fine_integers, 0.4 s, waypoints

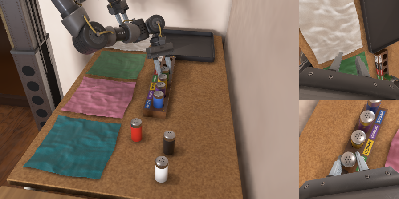R 545 -220 70, 23 -45 -86, -89 -46 0, 39. L 336 162 134, 34 -5 -94, 74 -61 30, 40. Base. Camera 503 -1211 677, -2 80 -61, 100 3 0
54534,-22022,7044,23889,-14535,6442,3896,33645,16154,13379,26204,12788,4250,4001,0,0,0

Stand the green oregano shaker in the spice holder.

54542,-22119,7031,23886,-14536,6464,5196,33671,16124,13410,26204,12788,4251,4001,0,0,0
